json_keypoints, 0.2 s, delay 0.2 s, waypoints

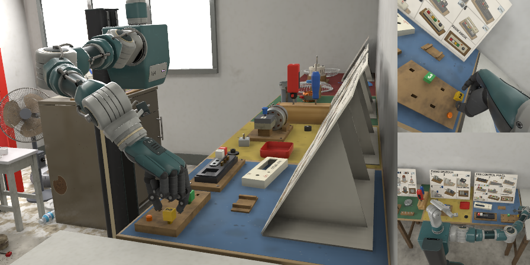R 471 -668 55, 0 1 -100, 100 2 0, 17, tips 15 24 124, 15 70 125, 6 43 74, -10 40 66, -21 39 60. Camera 824 -1332 383, -38 89 -24, 92 38 -6
{"arm": {"points": [470.8, -668.3, 174.5, 452.1, -668.0, 54.5, 489.6, -667.4, 54.5], "thumb": [15.0, 23.9, 124.4], "index": [15.0, 69.6, 125.0], "middle": [6.3, 43.2, 74.1], "ring": [-9.9, 40.1, 65.8], "little": [-21.3, 39.0, 59.6]}}

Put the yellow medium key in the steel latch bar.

{"arm": {"points": [472.2, -669.0, 166.5, 452.4, -668.1, 46.6, 490.8, -667.8, 46.4], "thumb": [15.1, 23.6, 124.4], "index": [14.7, 69.8, 125.9], "middle": [6.2, 43.4, 74.1], "ring": [-9.8, 40.2, 65.6], "little": [-20.8, 39.1, 58.7]}}
